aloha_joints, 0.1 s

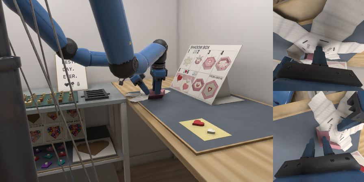R joints 0 13 91 9 -94 50, 551 -182 61, 18 16 -97, 73 65 24, 28. L joints -22 31 51 29 -60 -58, 617 -99 28, 21 -54 -81, 93 36 1, 0. Torso joints 716. Base. Camera -394 -588 307, 85 47 -23, 48 -88 -4
[-0.376, 0.543, 0.890, 0.513, -1.044, -1.005, 0.00, 0.004, 0.223, 1.597, 0.160, -1.639, 0.865, 0.30, 0.716, 0.000, 0.000, 0.000]

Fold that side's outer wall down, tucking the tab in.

[-0.377, 0.552, 0.858, 0.514, -1.029, -1.012, 0.00, 0.007, 0.226, 1.591, 0.163, -1.637, 0.863, 0.30, 0.716, 0.000, 0.000, 0.000]
